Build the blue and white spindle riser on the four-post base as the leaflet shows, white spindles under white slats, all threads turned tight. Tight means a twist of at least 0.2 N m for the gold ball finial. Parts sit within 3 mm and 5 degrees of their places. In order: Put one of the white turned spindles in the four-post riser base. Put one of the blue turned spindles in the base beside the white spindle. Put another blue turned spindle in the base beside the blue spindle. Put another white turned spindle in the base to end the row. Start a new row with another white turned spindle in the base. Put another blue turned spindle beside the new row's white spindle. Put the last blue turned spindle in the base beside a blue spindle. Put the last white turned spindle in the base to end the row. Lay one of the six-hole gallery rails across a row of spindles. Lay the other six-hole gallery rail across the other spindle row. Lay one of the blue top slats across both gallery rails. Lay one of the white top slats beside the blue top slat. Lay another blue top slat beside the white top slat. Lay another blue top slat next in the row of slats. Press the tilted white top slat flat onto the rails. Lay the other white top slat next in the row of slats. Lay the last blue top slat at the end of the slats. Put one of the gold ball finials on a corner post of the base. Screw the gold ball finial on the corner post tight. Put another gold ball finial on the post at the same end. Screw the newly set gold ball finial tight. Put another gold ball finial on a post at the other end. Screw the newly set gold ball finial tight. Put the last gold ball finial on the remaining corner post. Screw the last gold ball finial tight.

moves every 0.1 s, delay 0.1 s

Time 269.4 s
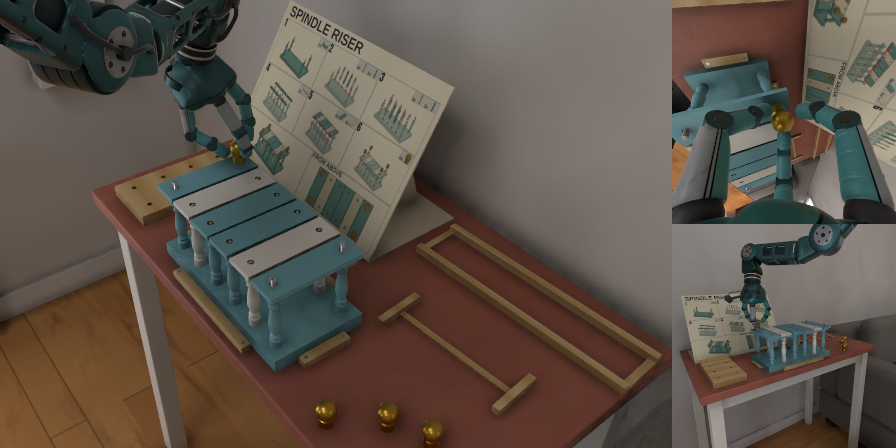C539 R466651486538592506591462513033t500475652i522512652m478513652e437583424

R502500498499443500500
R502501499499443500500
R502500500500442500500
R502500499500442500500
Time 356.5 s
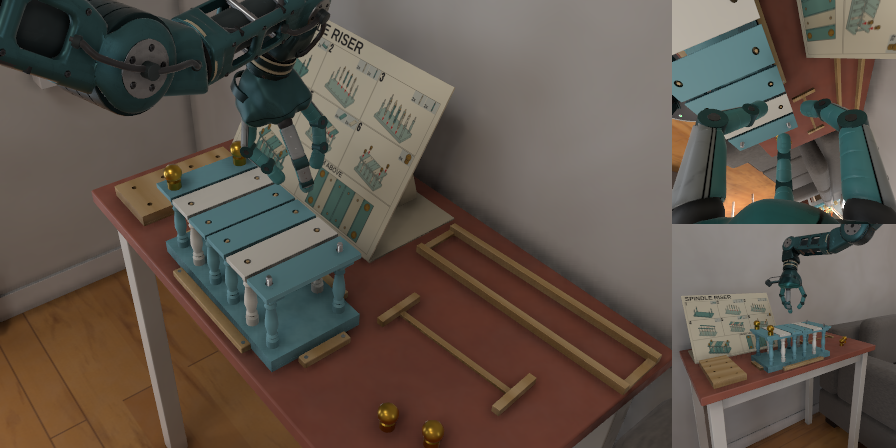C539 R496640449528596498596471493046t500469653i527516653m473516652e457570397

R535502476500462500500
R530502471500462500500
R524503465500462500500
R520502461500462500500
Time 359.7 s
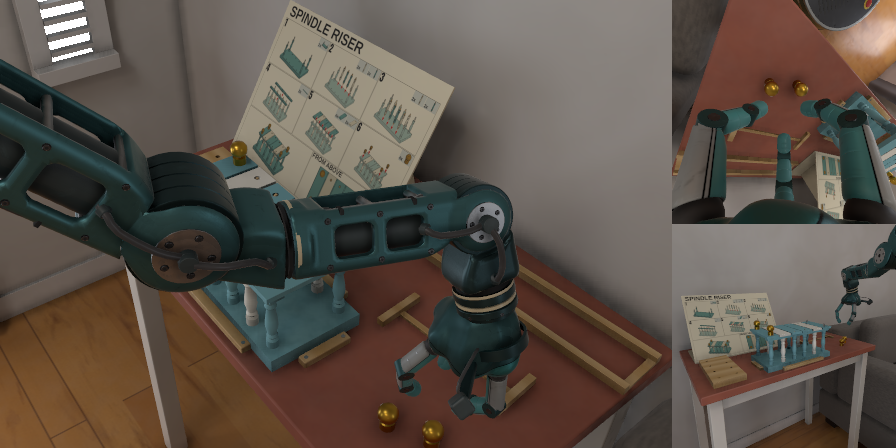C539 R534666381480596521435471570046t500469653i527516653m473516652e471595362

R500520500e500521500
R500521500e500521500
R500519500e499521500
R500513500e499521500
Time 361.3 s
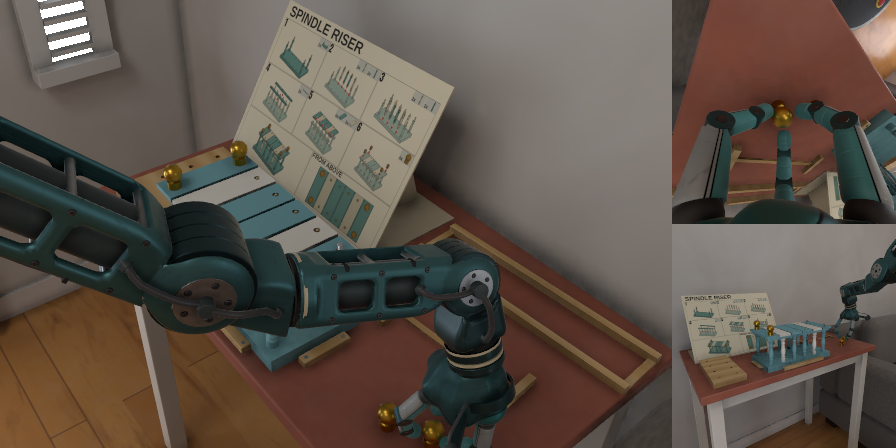C539 R534685381480596521435471570029t500478653i519511653m479512652e474604363

R500502500t500505500i495497500m504498500
Rt500500499i499500500m504498500
Ri500500499m502499500
Rt500505498i493496497m505497498
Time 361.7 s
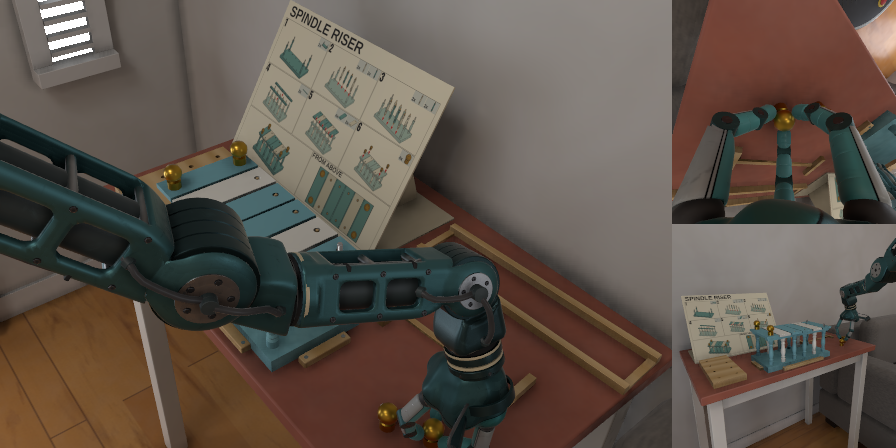C539 R534686381481596521435471570026t500479652i518510653m481511653e474604363

Rt500509497i488493494m509495495
hold
Ri490494495
hold
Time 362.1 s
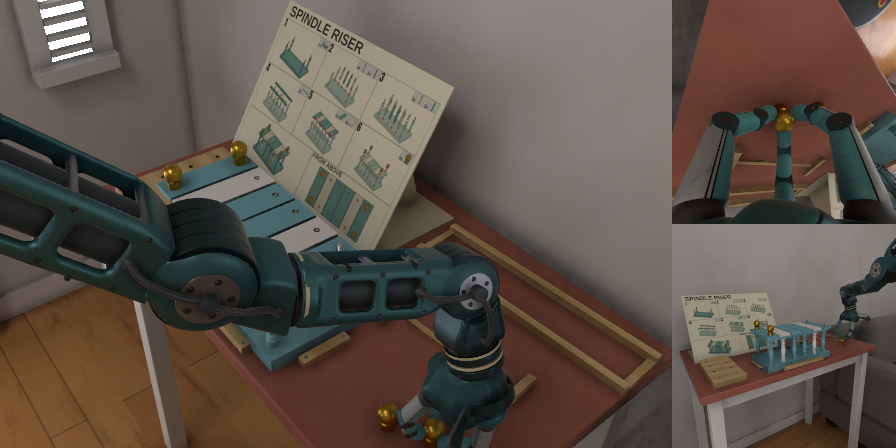C539 R534686381481596521435471570022t500481652i516509652m482510652e474604363

hold
R500498500
R500493500e499495500
R500485500e499486500
R500478500e498481500
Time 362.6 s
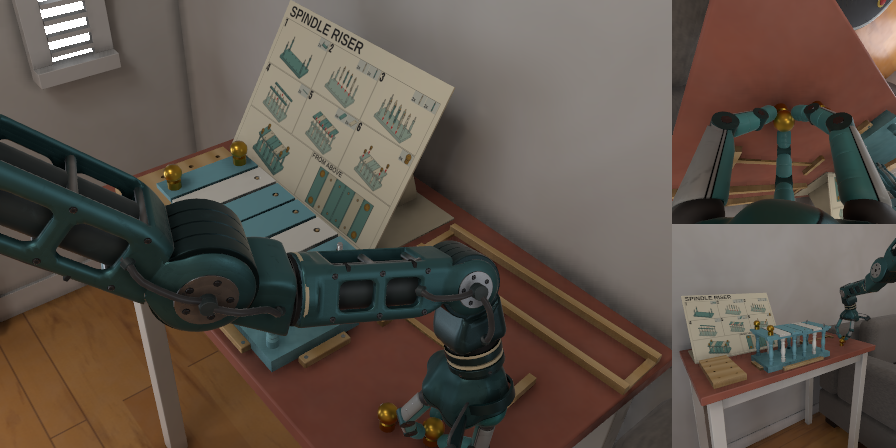C539 R534684381480596521435471570022t500481652i516509652m482510652e474602363

R499475499e497482499
R499476499e498482499
R500478500e499480500
R500480501e500479501
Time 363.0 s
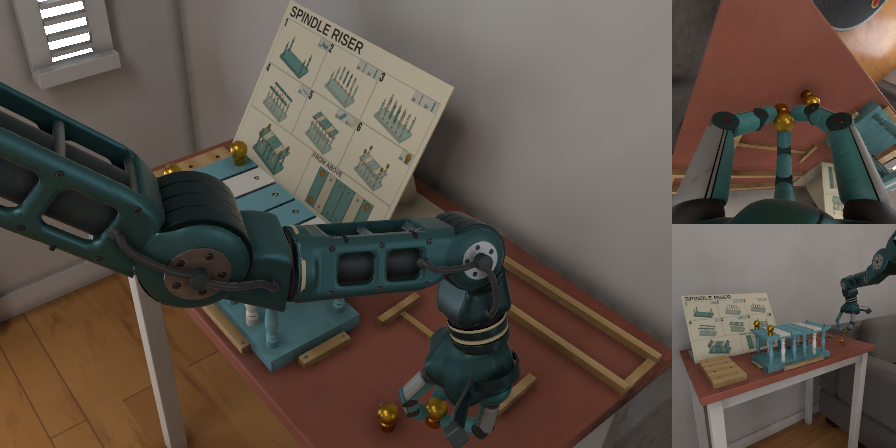C539 R534673381481596521435471570022t500481652i516509652m482510652e473594362

R500480500e500479500
R501479500e500479500
R500480500e500480500
R500481500e500480500
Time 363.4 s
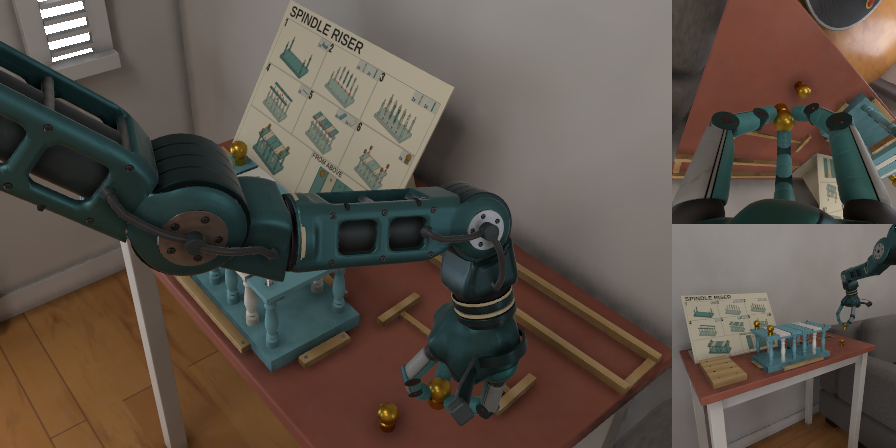C539 R534664381481596521435471570022t500481652i516509652m482510652e473585362

R500483500e501479501
R500488500e503478501
R500495500
Rt500508497i490495496m507496497
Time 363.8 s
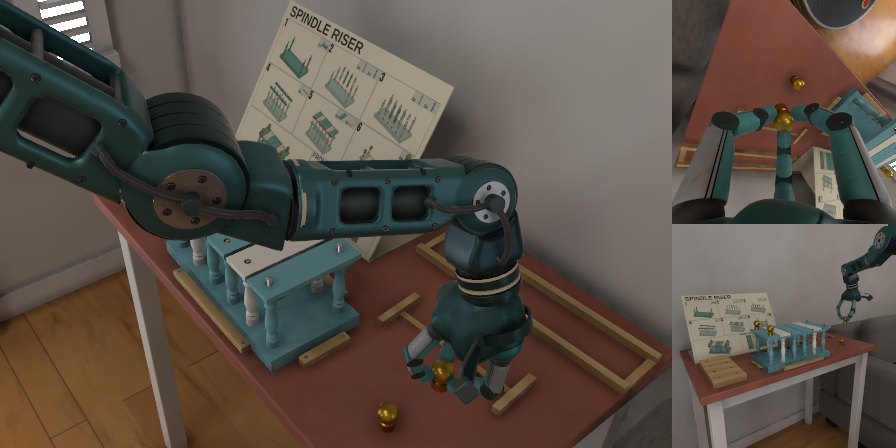C539 R534658381481596521435471570022t500481652i516509652m482510652e474577363

hold
hold
Ri489495495
R499499501500499500500i489495495
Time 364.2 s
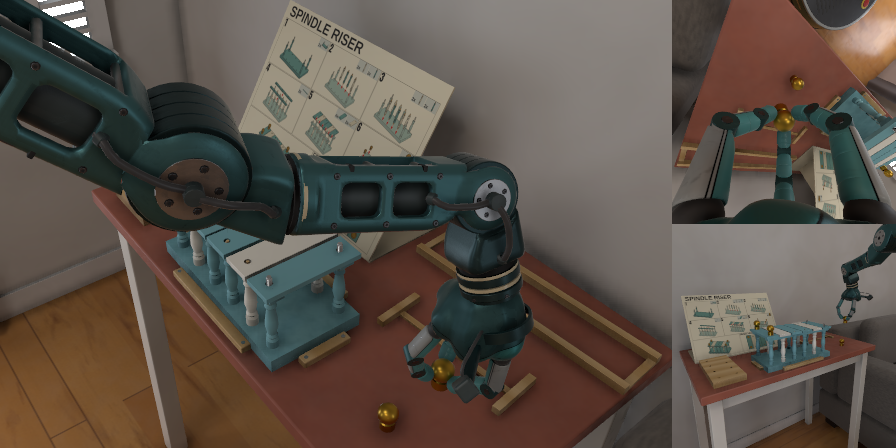C539 R534659381481596521435471570022t500481652i516509653m482510652e474577363

R497498505500496500500i489496495
R494496512500491499500i489496495
R490494521500484499500i489496495
R485491531499477500500i489496495
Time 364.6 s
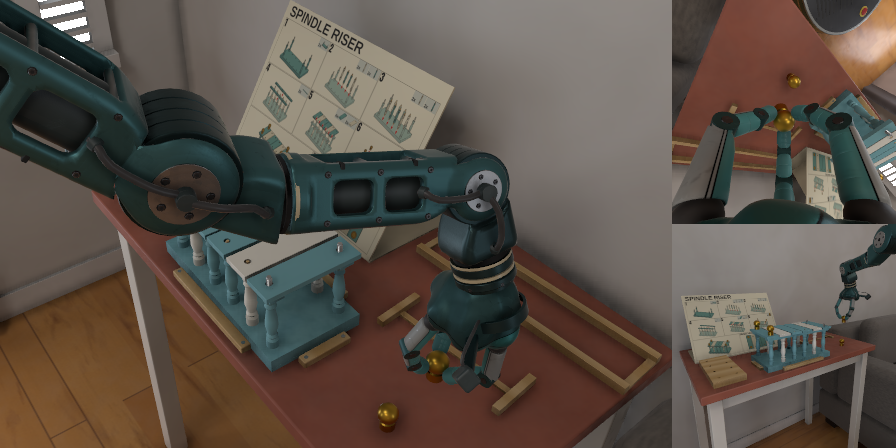C539 R531657386479596518426472561022t500481652i516509653m482510652e470580365

R480488539499470500500i489496495
R477486544500466499500i489496495
R476486546500464499500t500509496i489496495m508496497
R476486547500464500500i489496495m507496497
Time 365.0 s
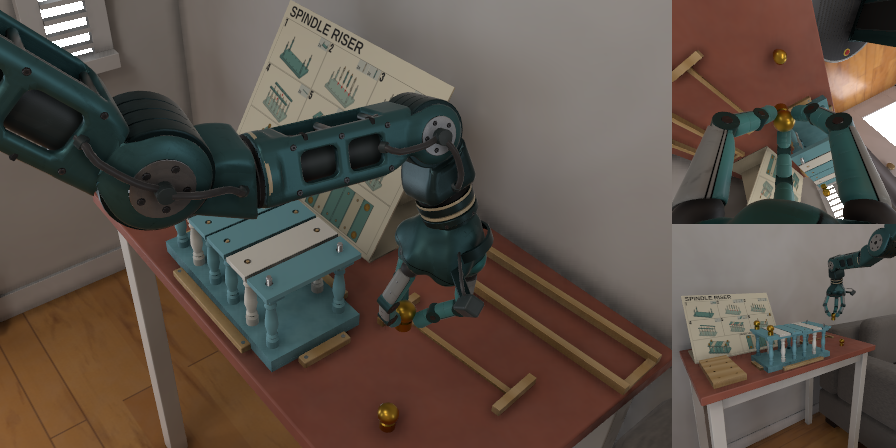C539 R522651404474596505405474519022t500481652i516509653m482510652e463583372

R476486547501464500500i489496495
R477487547501464500500i489496495
R477490544501466500500i488496495m509496497
R479492540501469500500i489496495m508496497
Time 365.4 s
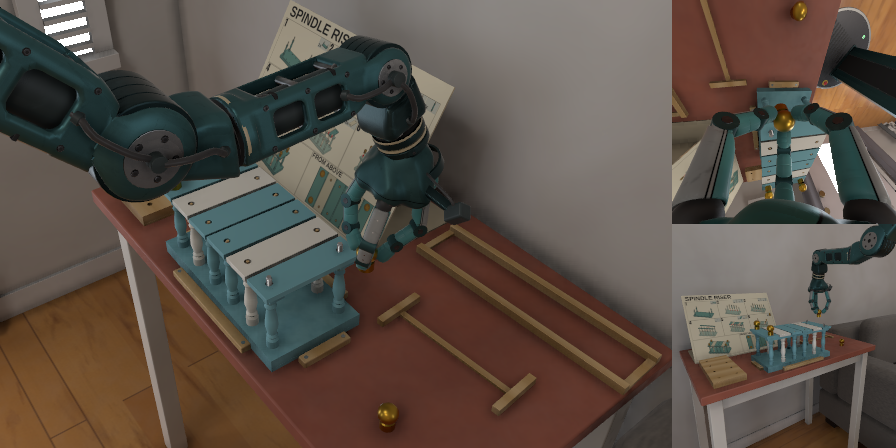C539 R512646423475597491409474468022t500481652i516509653m482511652e459582381

R483497532501475499500i489496495m508496497
R488502523501482499500i489497496m508496497
R493505512500490500500i489497496m508496497
R497505505500496501500i489497496m508496497
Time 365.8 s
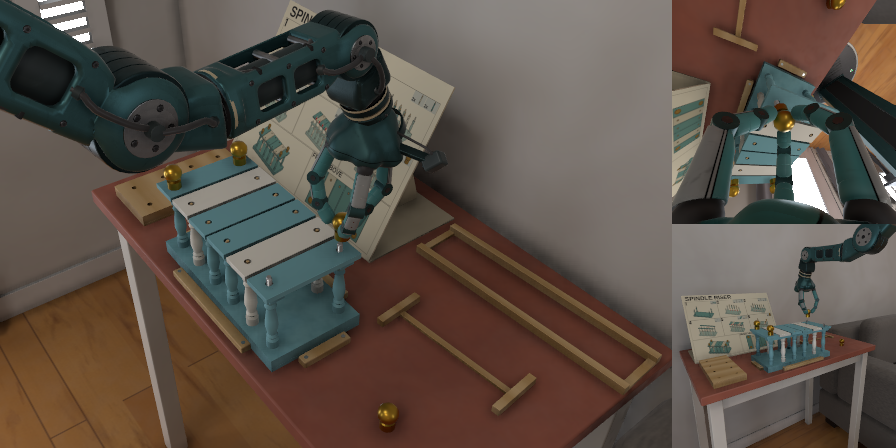C539 R506647434480597485421475444022t500482652i516509653m482511652e457580386

Rt500508497i489497495m508496497
R500501500501500500500i489497495m508496497
Ri489497495m508496497
Ri489497495
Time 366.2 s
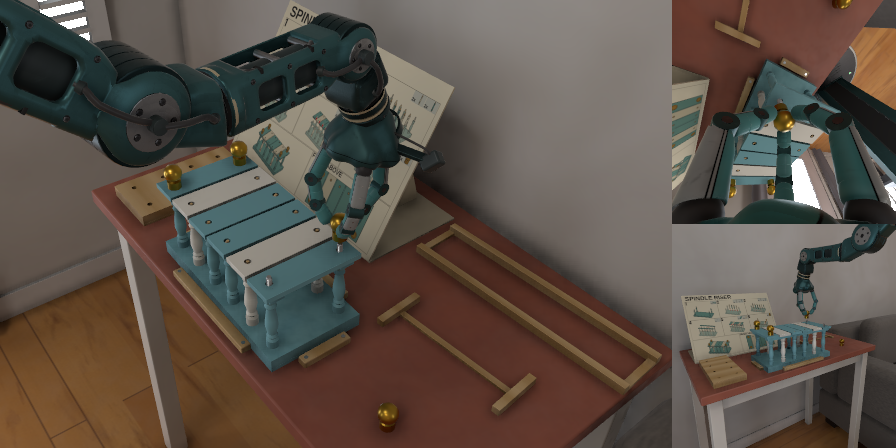C539 R506647434479597485422475443022t500481652i516509653m482511653e457580387

Ri489497495
R500501499i489497495
R500503498i489497495
R500504498500500499500i489497495
R500504499i489497495
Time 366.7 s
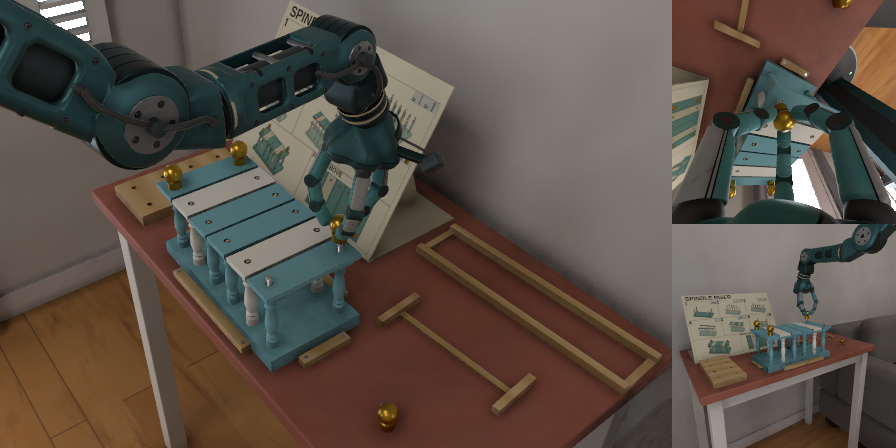C539 R506648434480597485422475443022t500481652i516509653m482511653e457580386

R500504500i489497495
R500504500i489497495
R500504500i489497495m508496496
R500503500i489498495m508496496
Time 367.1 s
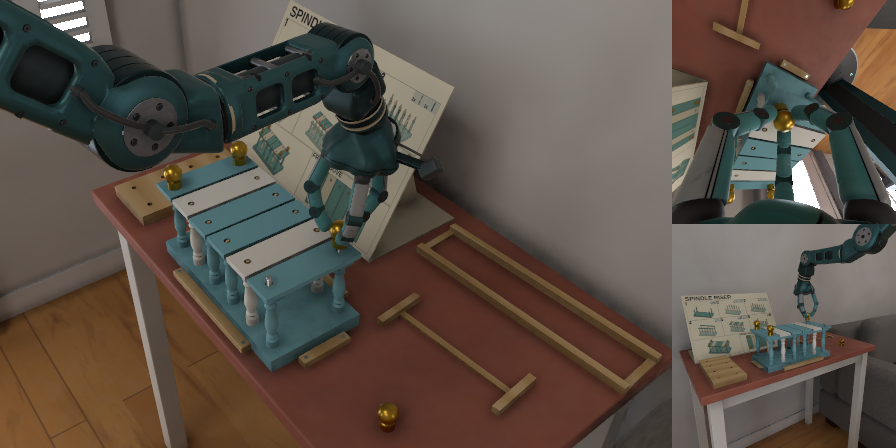C539 R506650433480597485422475443022t500481652i516509652m482511653e457580386

R500502500i489498496
Ri489497496m508496497
Ri489497496m508496497
Ri488497496m508496497
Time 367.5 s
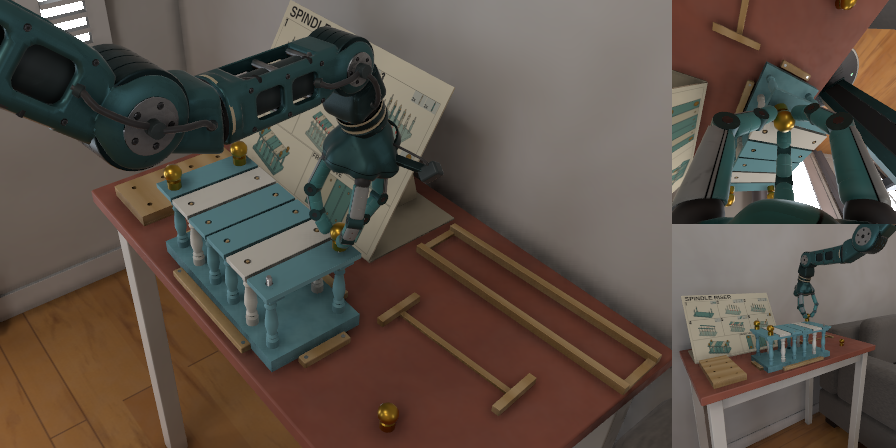C539 R506651433480597485422476443022t500481652i517510653m482510652e457580386

R500501499500507500500i488498496m508496497
R500501498500528500500i488497495m509496496
R500501498500548501500t500509496i487497495m510495496
R499501497500556501500t500511495i486496494m511495495
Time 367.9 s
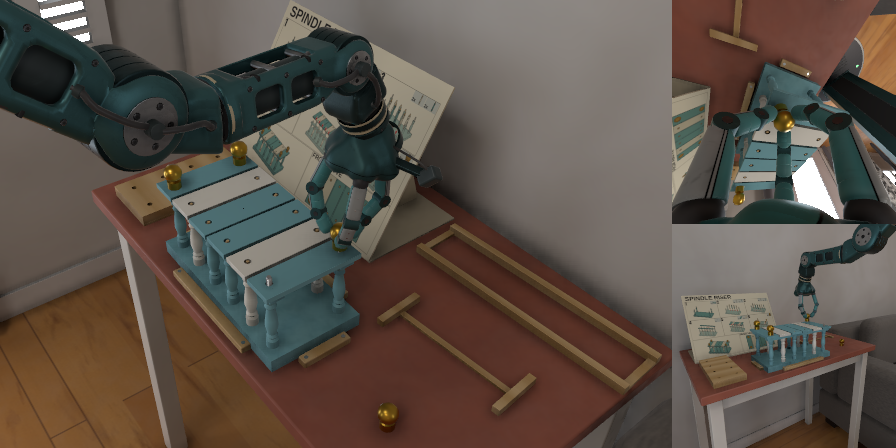C539 R506651433477597492409475466022t500481652i516509653m482510652e457580387

R499501497499558500500i485496493m512494495
R498501498499558500500i485496493m512494495
R498501498499558500500i485496493m512494495
R497500499499558500500i485496494m512494495
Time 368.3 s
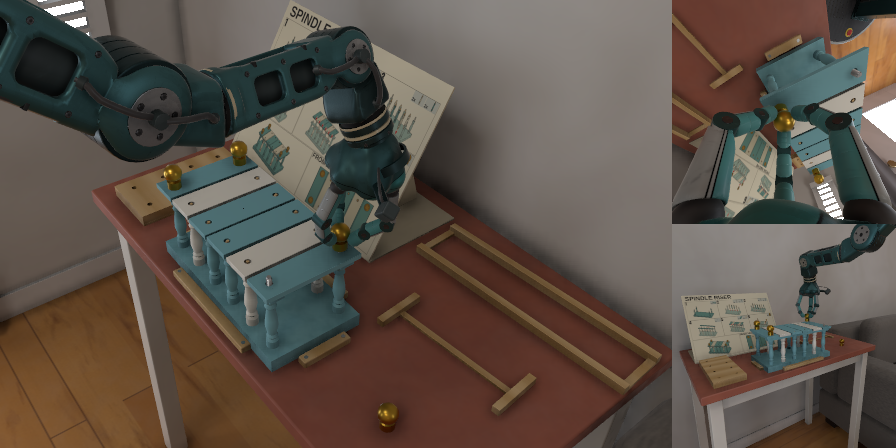C539 R506651433478597512415475546022t500482652i516509652m482510652e458578388

R497500499499557500500i485496494m512494495
R497501500500557500500i485497494m512494495
R497501500500557501500i485497494m512494495
R497500501500557501500i485497494m512494495
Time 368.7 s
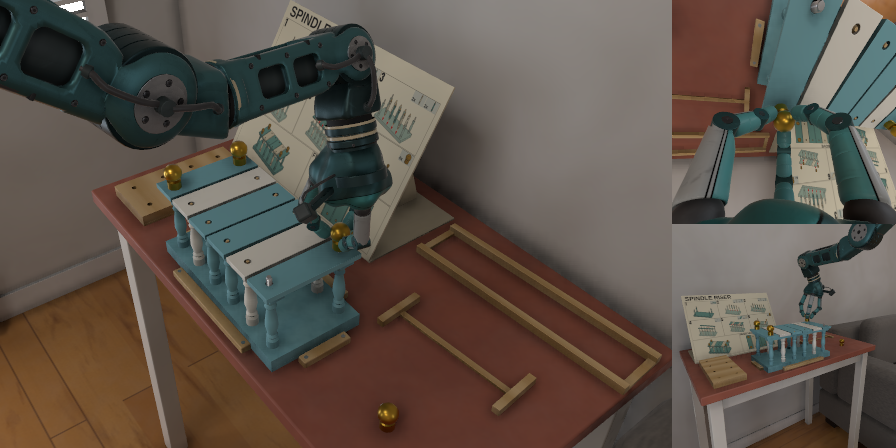C539 R505651433495597525479475595022t500482652i516509653m482510652e459576390

R498501501500558501500i485497494m512495495
R498501502500558501500i485497494m512494495
R498500502500557501500i485497494m512494495
R499501502500557501500i485497494m512494495
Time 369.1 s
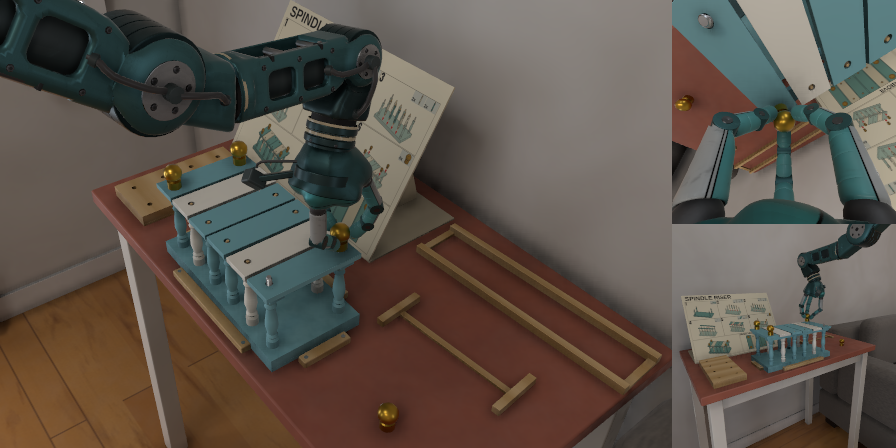C539 R505651433515597520558475577022t500482652i516509653m482510652e461573390

R500501502500558500500i485497494m512494495
R500501502500558500500i485497494m512494495
R500501502501557500500i485497494m512494495
R501501502501557500500i485497494m511495495
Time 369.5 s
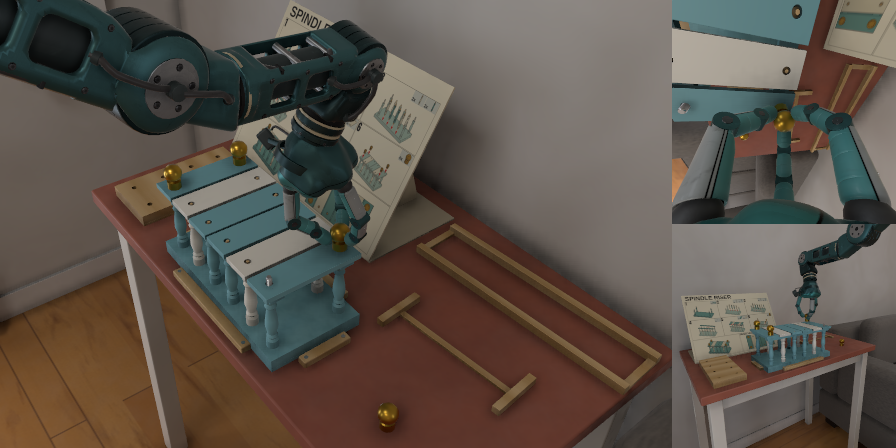C539 R505651434525597501597475507022t500482652i516509653m482510653e461574389

R502501502501558500500i485497494m512494495
R502501501501558500500i485497493m512494494
R502501501501558500500i485497493m512494494
R502501500500558500500i485497493m512494494
